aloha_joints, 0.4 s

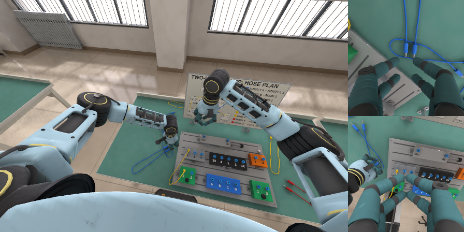R joints 64 23 -66 95 68 -105 144, 460 -67 300, -4 -1 -100, 18 -98 0, 1, tips 19 -10 129, 19 7 127, -19 8 127, -19 -7 127. L joints 72 23 -116 88 72 -59 -62, 409 89 78, -2 2 -100, 71 70 0, 23, tips 19 19 131, 19 -19 131, -19 -19 131, -19 19 131. Torso joints 886. Base. Camera 127 14 765, 58 11 -81, 18 -98 0
[1.251, 0.405, -2.017, 1.536, 1.257, -1.033, -1.076, 0.20, 0.019, 0.019, 0.131, 0.019, -0.019, 0.131, -0.019, -0.019, 0.131, -0.019, 0.019, 0.131, 1.112, 0.409, -1.146, 1.666, 1.190, -1.839, 2.512, 0.01, 0.019, -0.010, 0.129, 0.019, 0.007, 0.127, -0.019, 0.008, 0.127, -0.019, -0.007, 0.127, 0.886, 0.000, 0.000, 0.000]

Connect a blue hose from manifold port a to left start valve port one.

[1.168, 0.353, -2.049, 1.417, 1.212, -0.939, -1.154, 0.20, 0.019, 0.019, 0.131, 0.019, -0.019, 0.131, -0.019, -0.018, 0.131, -0.019, 0.019, 0.131, 1.172, 0.423, -1.174, 2.007, 1.174, -1.700, 2.168, 0.12, 0.019, -0.015, 0.131, 0.019, 0.015, 0.131, -0.019, 0.015, 0.131, -0.019, -0.015, 0.131, 0.888, 0.000, 0.000, 0.000]
